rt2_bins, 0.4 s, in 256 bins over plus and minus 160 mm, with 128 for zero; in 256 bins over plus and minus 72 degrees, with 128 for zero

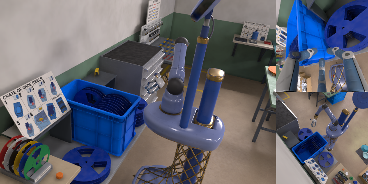R 328 -313 359, 70 37 -61, -53 -29 -79, 30, tips 0 -23 146, 20 12 146, -20 11 146. Base. Camera -183 1425 1293, 29 -83 -47, -92 -37 10

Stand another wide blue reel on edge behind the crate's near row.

0 83 96 60 140 104 99 201 128 128 128 128 128 128 128 128 128 128 128 128
